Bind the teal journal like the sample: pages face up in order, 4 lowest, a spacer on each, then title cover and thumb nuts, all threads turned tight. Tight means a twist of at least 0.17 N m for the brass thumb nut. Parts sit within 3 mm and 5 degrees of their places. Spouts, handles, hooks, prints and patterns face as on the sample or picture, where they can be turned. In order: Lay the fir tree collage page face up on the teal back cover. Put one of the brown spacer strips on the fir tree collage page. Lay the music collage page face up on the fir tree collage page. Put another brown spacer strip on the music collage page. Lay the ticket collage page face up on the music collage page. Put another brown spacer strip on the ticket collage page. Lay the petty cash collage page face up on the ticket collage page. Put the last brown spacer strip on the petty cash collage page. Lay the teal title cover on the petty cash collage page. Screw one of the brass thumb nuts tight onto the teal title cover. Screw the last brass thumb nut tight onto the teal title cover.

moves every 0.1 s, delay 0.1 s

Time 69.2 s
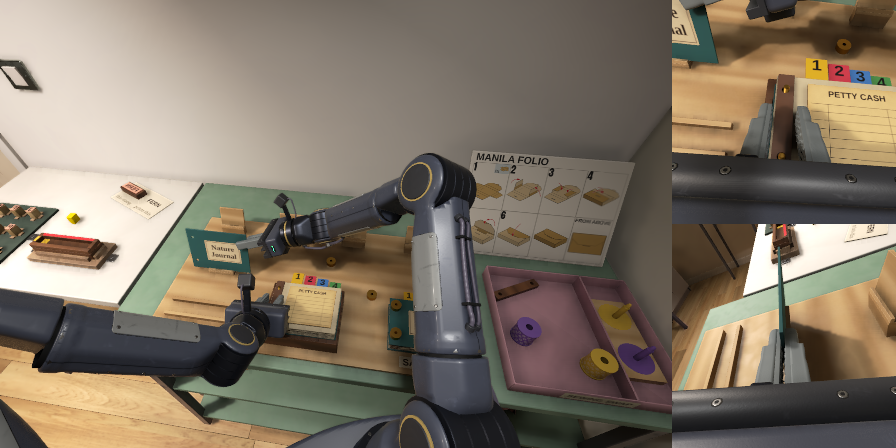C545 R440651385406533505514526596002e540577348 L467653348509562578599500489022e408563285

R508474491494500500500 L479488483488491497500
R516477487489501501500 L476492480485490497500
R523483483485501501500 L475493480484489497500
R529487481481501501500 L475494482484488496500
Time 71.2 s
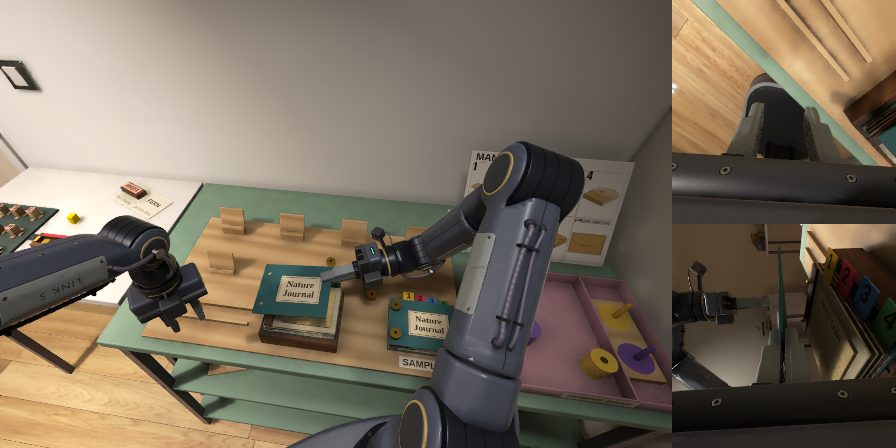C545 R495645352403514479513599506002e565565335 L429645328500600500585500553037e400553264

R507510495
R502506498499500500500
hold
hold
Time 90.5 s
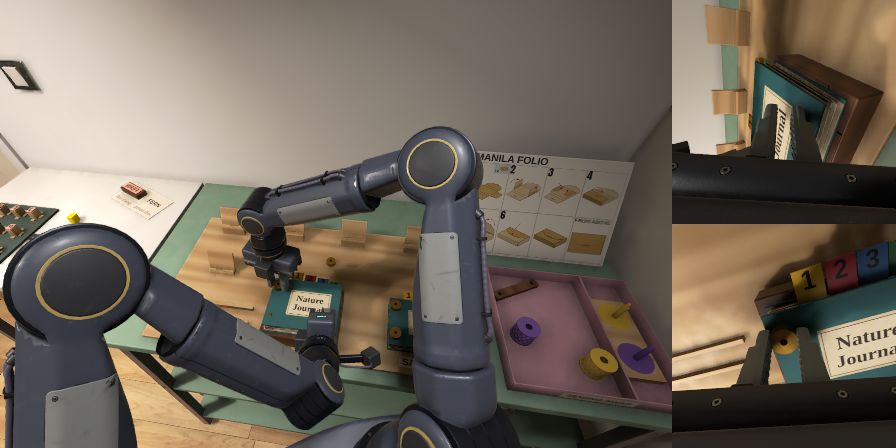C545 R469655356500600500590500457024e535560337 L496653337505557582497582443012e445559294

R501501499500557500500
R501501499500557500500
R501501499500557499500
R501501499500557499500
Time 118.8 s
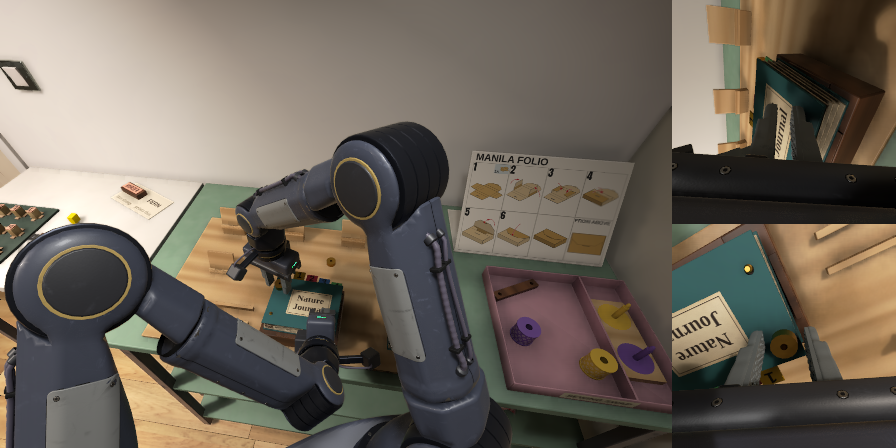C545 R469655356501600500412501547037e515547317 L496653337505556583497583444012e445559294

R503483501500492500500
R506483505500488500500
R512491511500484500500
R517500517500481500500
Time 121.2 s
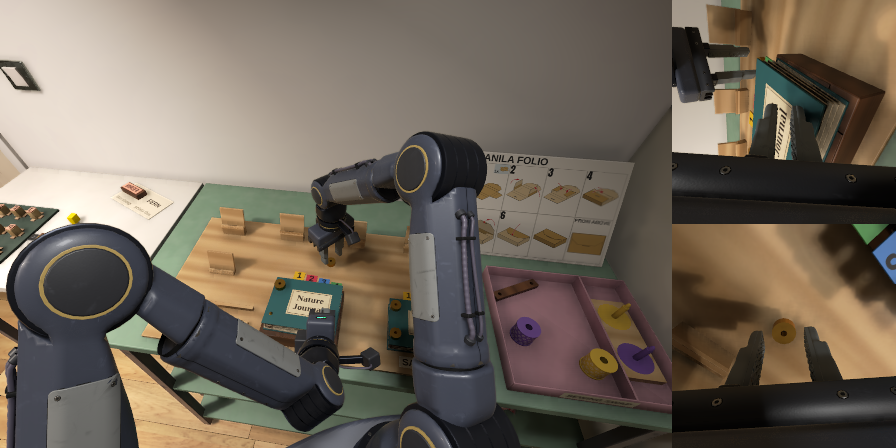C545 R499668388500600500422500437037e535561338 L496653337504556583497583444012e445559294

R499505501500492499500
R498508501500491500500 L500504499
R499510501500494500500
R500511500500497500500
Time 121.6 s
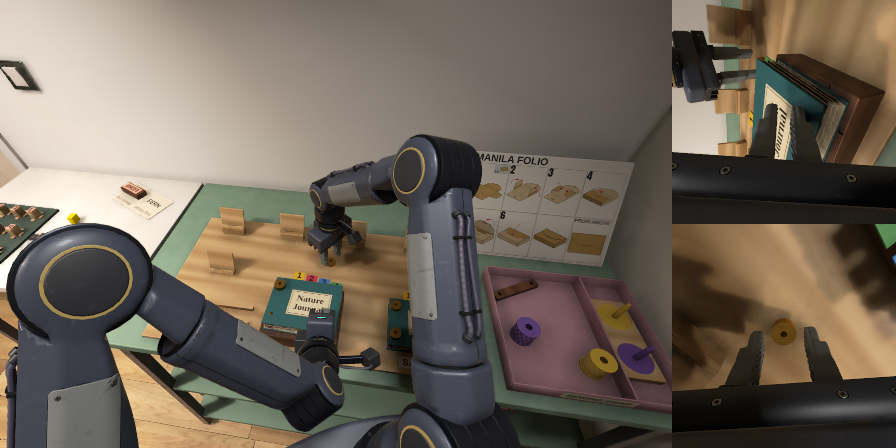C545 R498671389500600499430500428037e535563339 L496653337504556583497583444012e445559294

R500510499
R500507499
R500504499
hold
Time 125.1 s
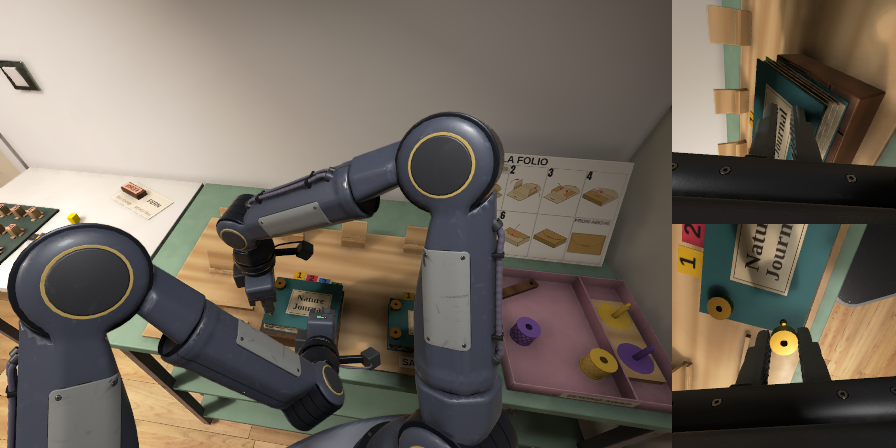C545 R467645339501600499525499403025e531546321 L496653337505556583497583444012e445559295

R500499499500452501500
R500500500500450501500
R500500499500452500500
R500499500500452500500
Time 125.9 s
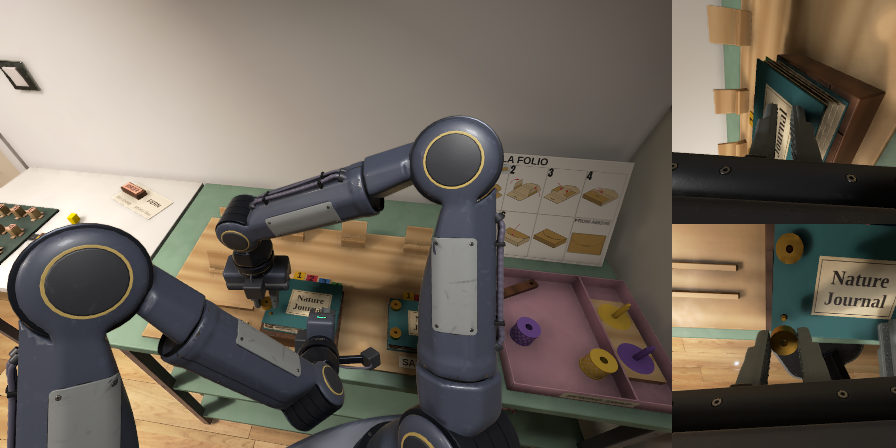C545 R466645339500600500600500508025e536553329 L496653337505556583497583444012e445559295

R499499499500451500500
R500499499500453500500
R500500499500464500500
R500500499500479500500
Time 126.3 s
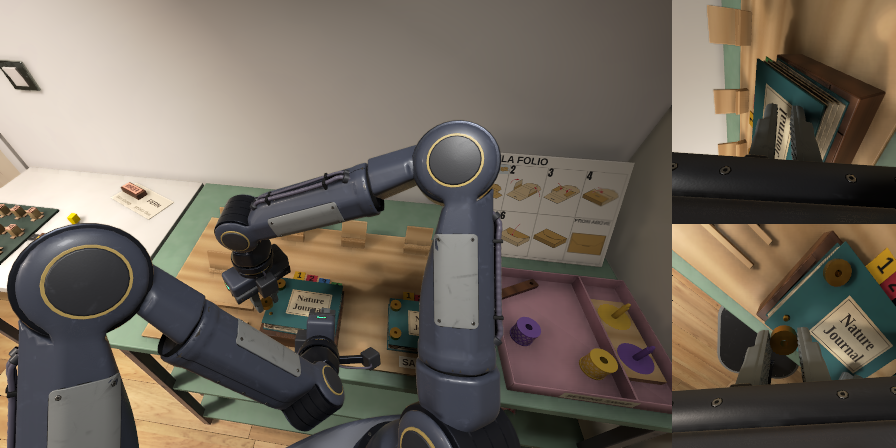C545 R466645339501600500572500569025e538556333 L496653337505556583497583444012e445559295

R500499499500491500500
hold
hold
R500504499
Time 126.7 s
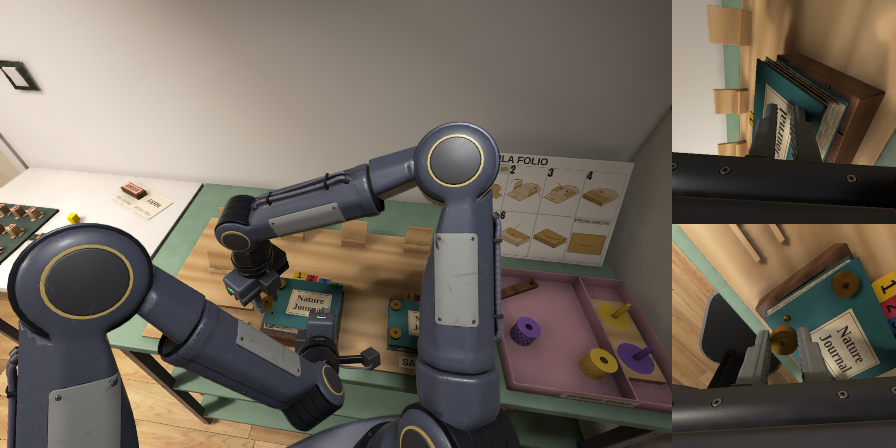C545 R466645339501600500563500578025e538558334 L496653337505556583497583444012e445559295

R500508500
R501515501
R501518501
R500517500
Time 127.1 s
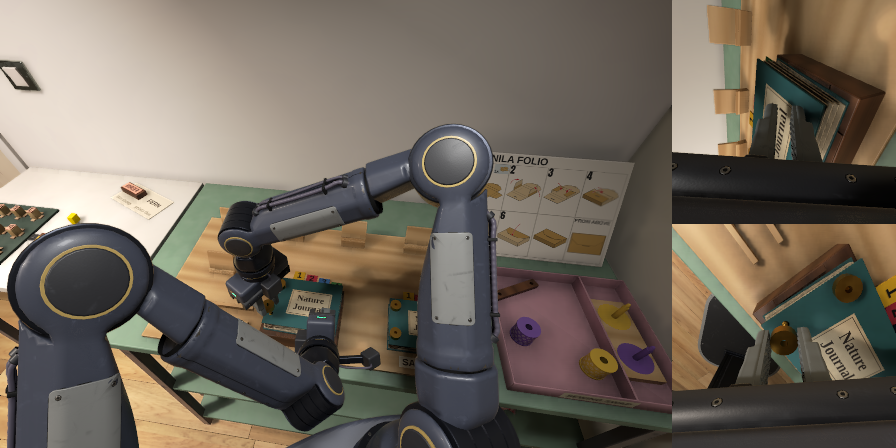C545 R466650339501600500563500578025e537559336 L496653337505556583497583444012e445559295

R500513500
R500508499
R500505499
R500503499
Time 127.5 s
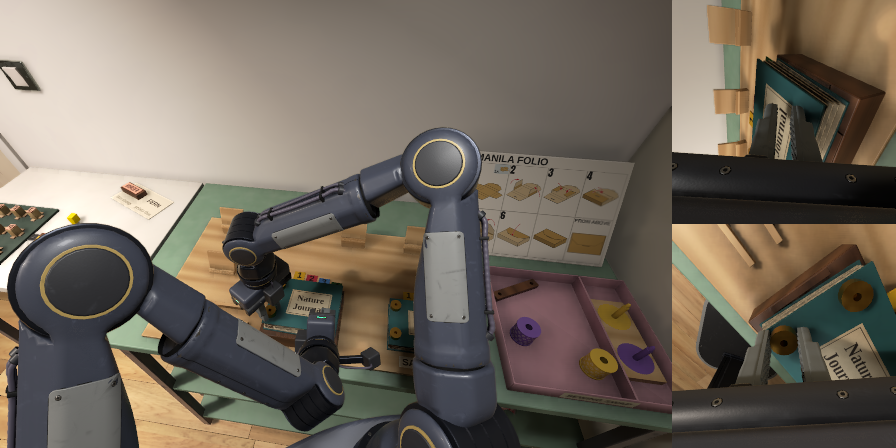C545 R466655340501600500563500578025e536561337 L496653337505556583497583444012e445559295

R500502499500503500500
R500502499500521500500e498499499
R500502499501542500500
R501502499501552500500
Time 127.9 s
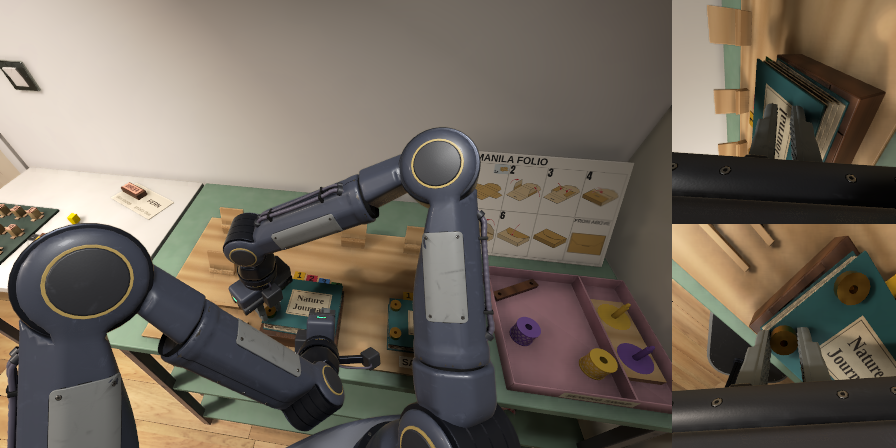C545 R466655340501600500577500564024e535561337 L496653337505556583497583444012e445559295

R501502499500554500500
R501502499500554500500
R501502499500555500500
R501502499500555500500
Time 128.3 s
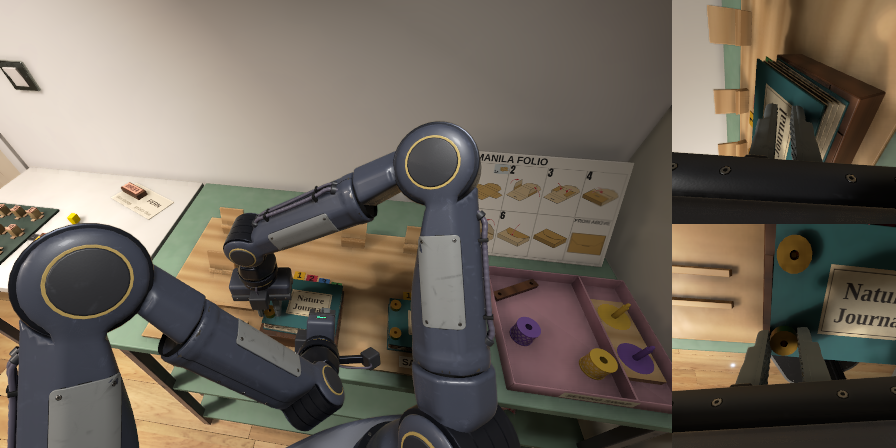C545 R466655340500600500600500491024e533556333 L496653337505556583497583444012e445559295

R501502499500554499500
R501501499500554499500
R501501499500554500500
R501501499500556500500
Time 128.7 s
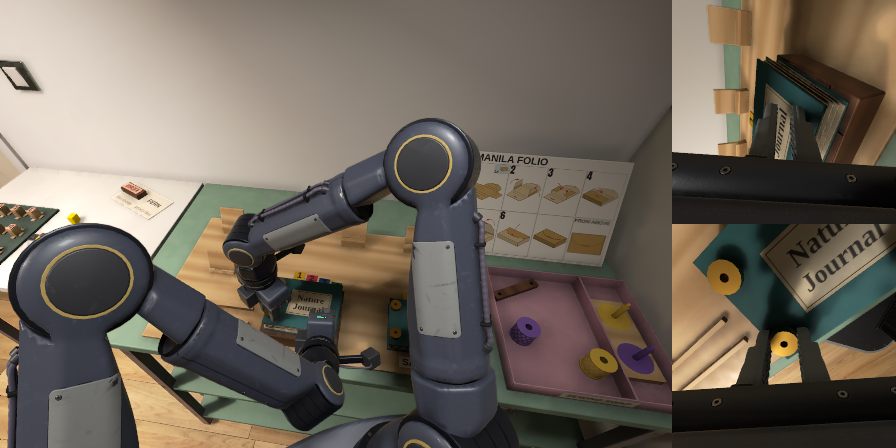C545 R466656340500600500565500424024e529552328 L496653337505556583497583444012e445559295

R501501499501554500500
R501501499501554499500
R501501499500554499500
R500501499500554500500
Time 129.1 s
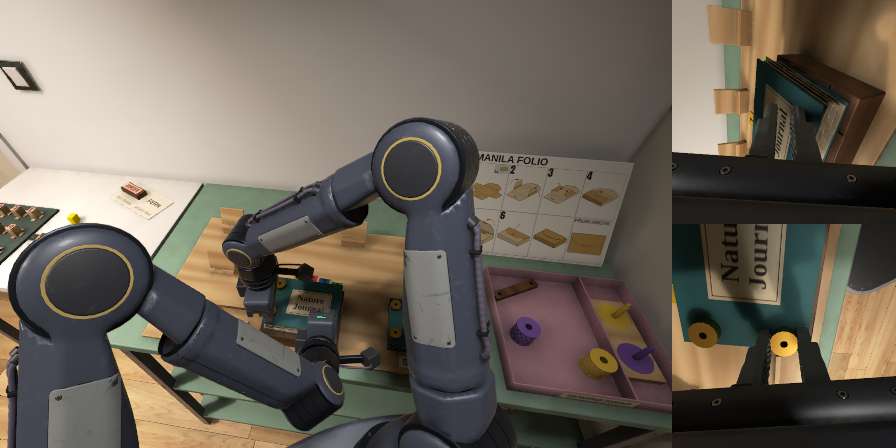C545 R466656340500600500492500400023e525549323 L496653337505556583497583444012e445559295

R500501499500554500500
R500501499500554500500e491496490
R500501499500555500500
R500501499501555500500
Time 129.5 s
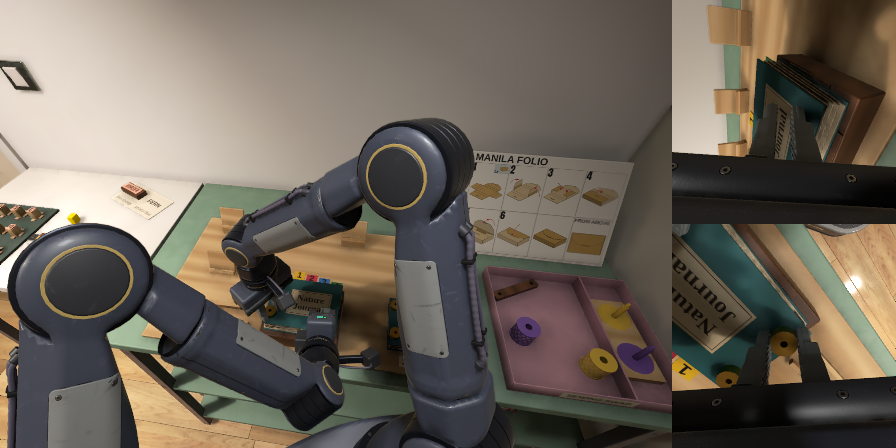C545 R466656340500600500431500427023e521546318 L496653337505556583497583444012e445559295

R500501499501554500500
R500501499500555500500
R500501499500554500500
R500501499500554500500
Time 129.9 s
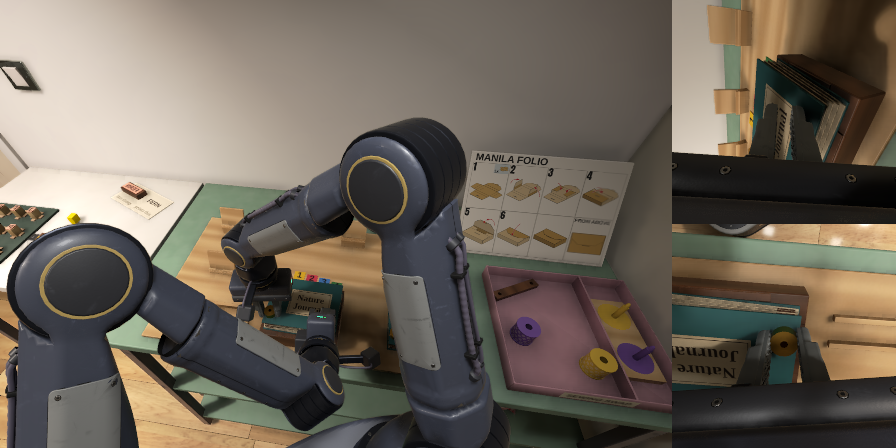C545 R466656340500600500400500498023e517544312 L496653337505556583497583444012e445559295

R500501499500554500500
R500501499500554500500
R500501499500553499500
R500501499500553499500
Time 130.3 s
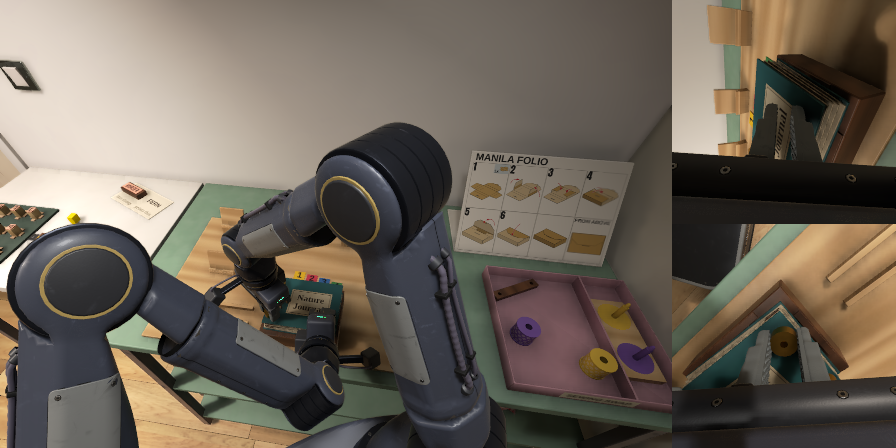C545 R466656340500600500435500576023e511543306 L496653337505556583497583444012e445559295

R500501499501551500500
R500500499501533500500
R500500499500513500500
hold
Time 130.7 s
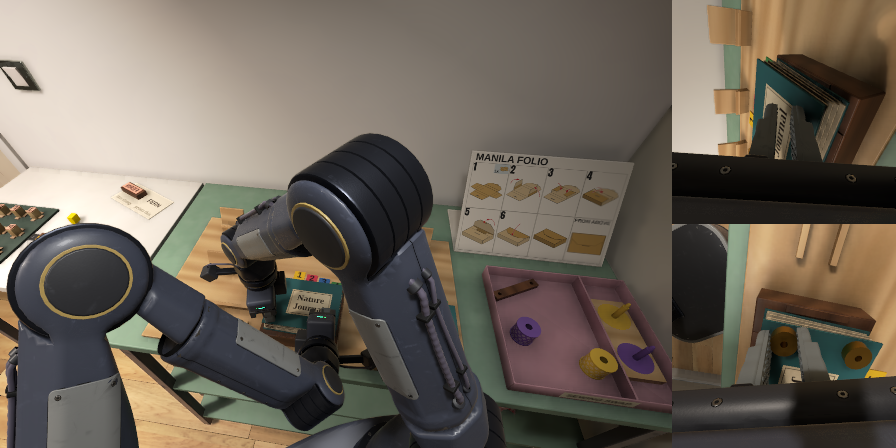C545 R466656340500600500487500599023e506543300 L496653337505556583497583444012e445559295

hold
R500501499500500500509
hold
hold
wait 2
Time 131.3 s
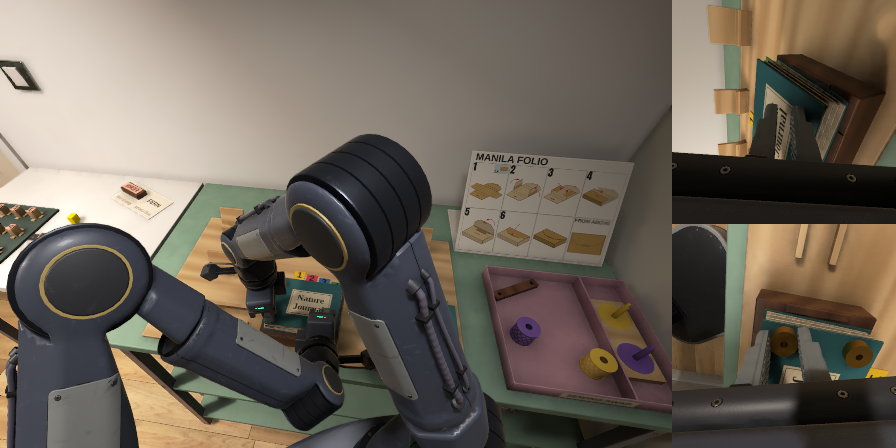C545 R466656340500600500487500599032e506543300 L496653337505556583497583444012e445559295

R501499499
R501499499500488500500
R500499499500467500500
R500499499500451500500
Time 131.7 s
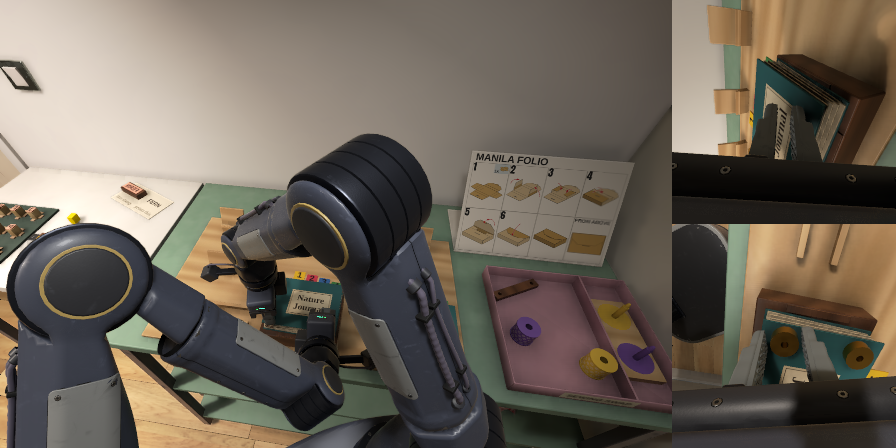C545 R466656340500600500486500599032e506543301 L496653337505556583497583444012e445559295

R500499500500446500500
R501499500500446500500e516502519
R500499499500446500500
R500499499499445500500
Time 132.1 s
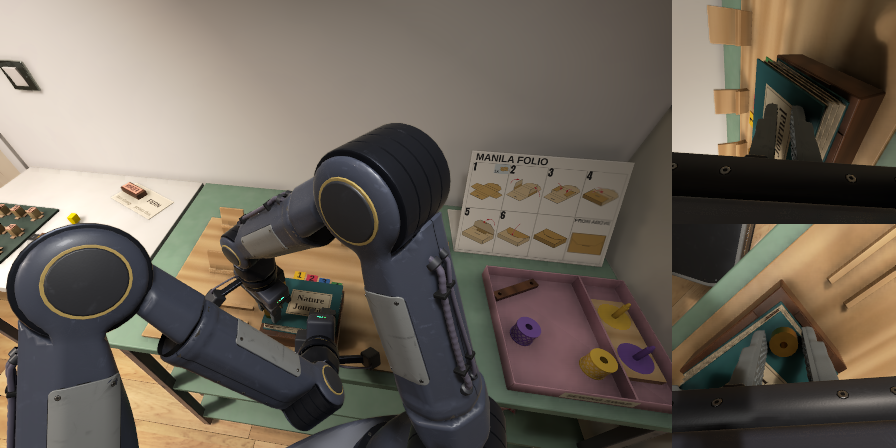C545 R466656340501600500420500560032e512543307 L496653337505556583497583444012e445559295

R500500499499446500500
R501500500500445500500
R501499499500445500500
R500499499500445500500
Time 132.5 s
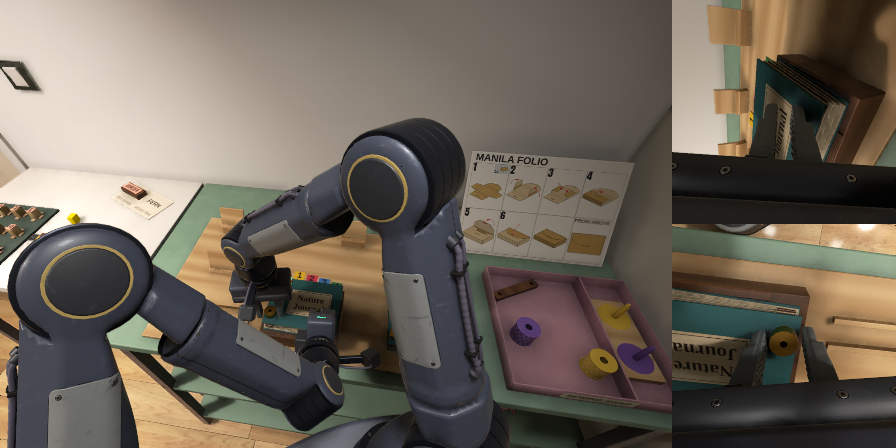C545 R466656340500600500401500484032e518545314 L496653337505556583497583444012e445559295

R500499499500446500500
R500499499500445500500
R500499499500445500500
R500500499499446500500
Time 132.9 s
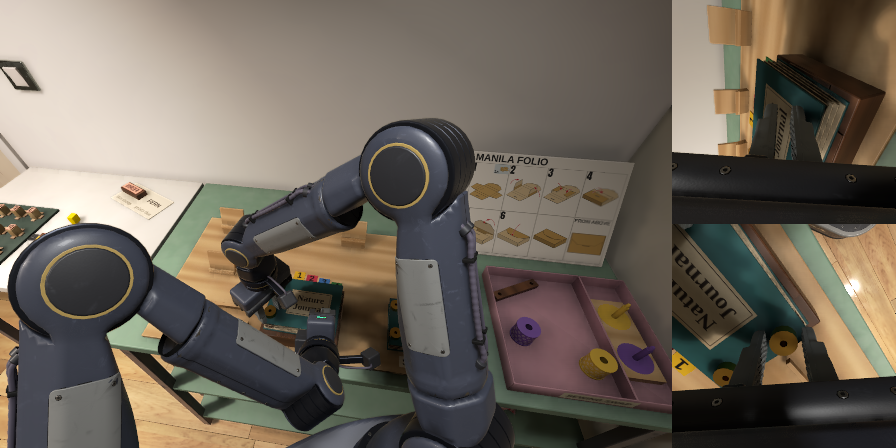C545 R466656340500600500443500418032e522547319 L496653337505556583497583444012e445559295

R500500499499445500500
R500500499500444500500
R500499499500446500500
R500499499500446500500
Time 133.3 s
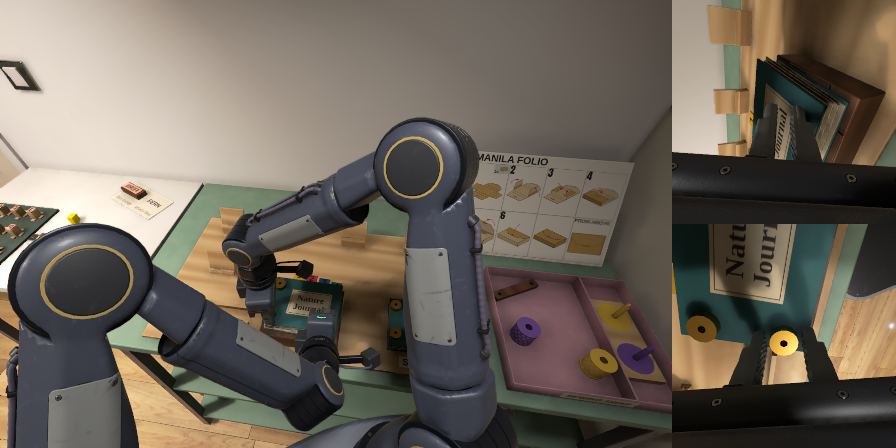C545 R466656340500600500509500400032e526550324 L496653337505556583497583444012e445559295

R501499500500445500500
R500499499500445500500
R500500499500446500500
R500500499500445500500
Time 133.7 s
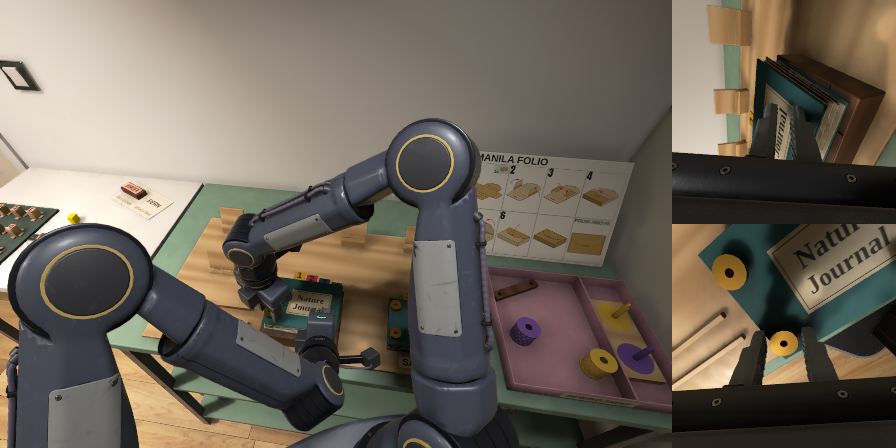C545 R466656340500600500578500437032e530553329 L496653337505556583497583444012e445559295

R501499499500446500500
R500499499500444500500
R500500499500445500500
R500500499500456500500e507512512
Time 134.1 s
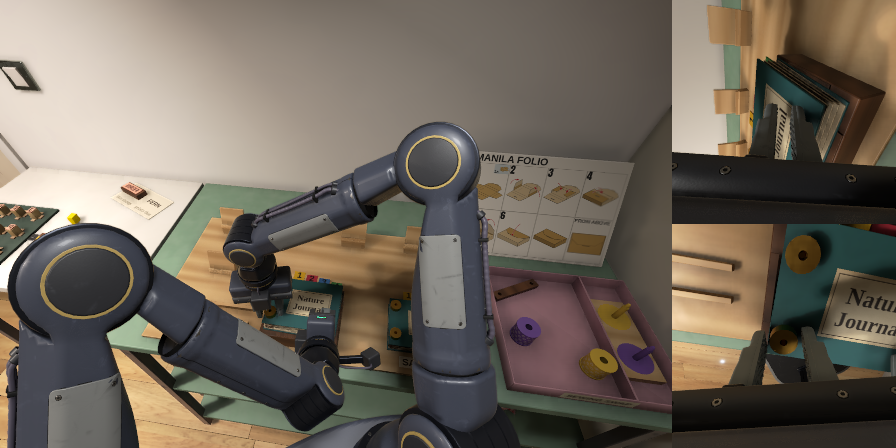C545 R466656340501600500598499521032e533557334 L496653337505556583497583444012e445559295

R500499499500478500500
hold
R500499499500500500500
R500499499500500500489
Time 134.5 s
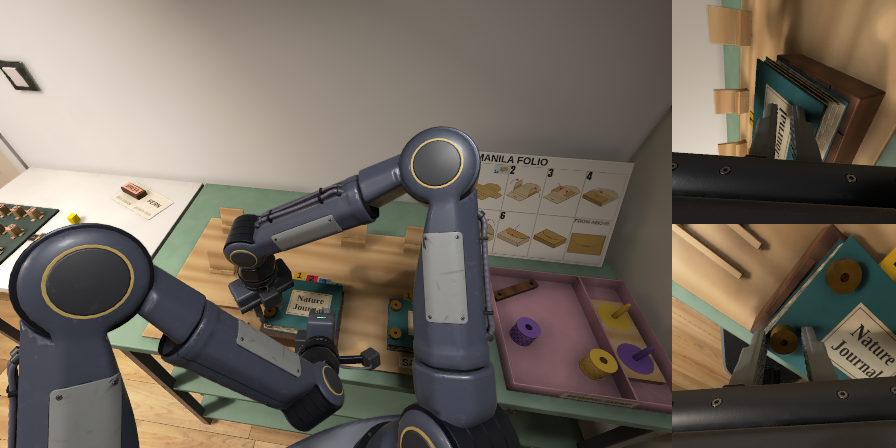C545 R466656339501600500582499557032e535560337 L496653337505556583497583444012e445559295

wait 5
R500500500500500500496
hold
hold
R500500499500523500500
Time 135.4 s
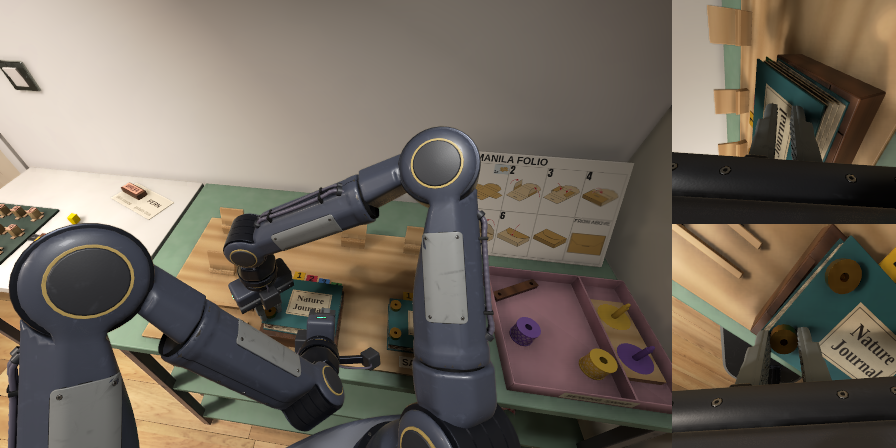C545 R466656340501600500582499557025e535560337 L496653337505556583497583444012e445559295

R500500499500547500500
R500500499501558500500
R500500499501557500500
R500500499500557500500
